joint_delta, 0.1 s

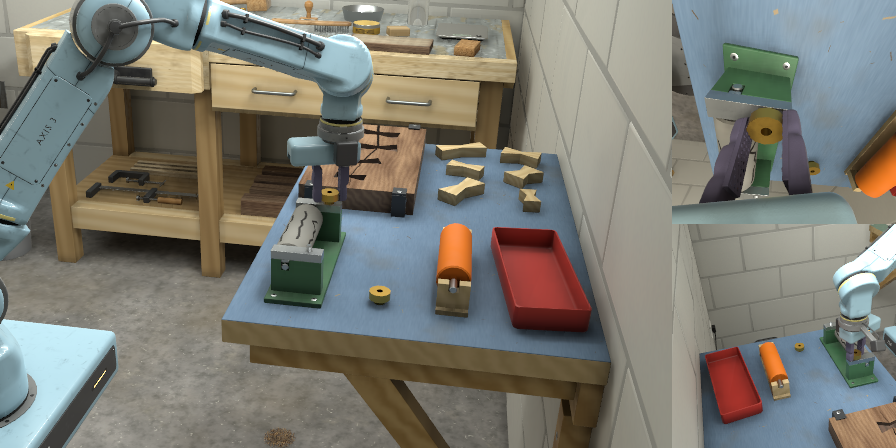R joints -42 31 -16 80 -15 84 69, 526 297 87, -1 1 -100, 92 38 0, 27. Torso joints 370. Camera 683 -867 571, -12 90 -42, 99 15 3

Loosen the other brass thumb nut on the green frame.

R516499530498483501401473
